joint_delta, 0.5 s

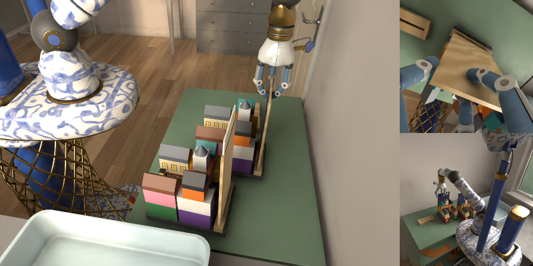R joints -21 50 -43 74 33 69 76, 620 -32 244, -1 -2 -100, -15 -99 2, 27, tips 0 -47 146, 8 4 147, -8 4 146. Torso joints 585. Base. Camera 487 -688 649, -7 76 -65, 100 8 -1

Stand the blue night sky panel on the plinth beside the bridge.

R499498500505502492498521t500481499i507504500m493504500
